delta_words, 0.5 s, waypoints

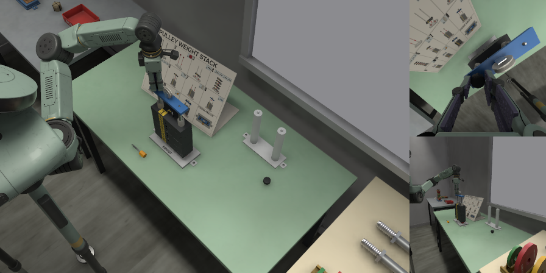R -181 1076 981, 0 100 0, 9 1 -100, 28. Base. Camera 1418, -1 82 57, 100 1 0

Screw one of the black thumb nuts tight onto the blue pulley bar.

R down 2 away 1 cw 68 close 26 B500500500
